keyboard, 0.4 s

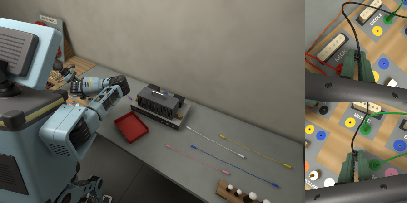R -494 790 878, -9 81 58, 99 1 14, 9. L -592 790 1022, 58 81 0, -1 1 -100, 9. Base. Camera 864, -1 70 72, 100 1 0

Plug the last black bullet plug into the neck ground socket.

R> d3 f10 x9 L> d4 f10 s1 x9
